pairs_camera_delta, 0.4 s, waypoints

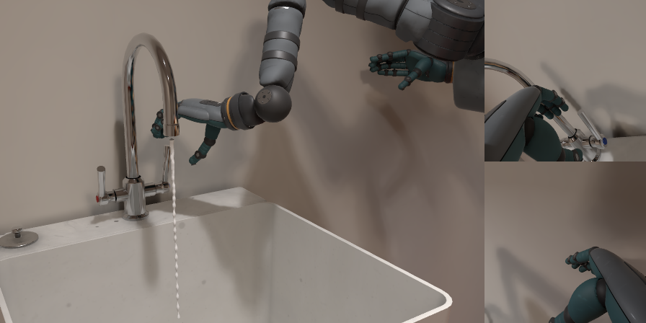R 351 -213 1264, -91 38 -18, -40 -63 67, 96, tips 15 -12 123, 21 106 124, 4 106 125, -13 107 122, -28 104 102. L -119 -32 1011, -53 71 47, 71 67 -21, 63, tips 15 -8 124, 21 -86 126, 4 -86 125, -12 -87 122, -28 -88 110. Camera 1255, 0 -96 -28

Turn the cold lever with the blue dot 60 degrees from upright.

R: position x=+0 y=+0 z=+0 rotation rx=+0.0 ry=+0.0 rz=+0.1 | L: position x=-7 y=+11 z=+45 rotation rx=-0.3 ry=+8.2 rz=+5.8 grip=+1 thumb thumb_x=+0 thumb_y=+0 thumb_z=+0 index index_x=+0 index_y=+0 index_z=+0 middle middle_x=+0 middle_y=+1 middle_z=+0 ring ring_x=+0 ring_y=+0 ring_z=+0 little little_x=+0 little_y=+0 little_z=+0
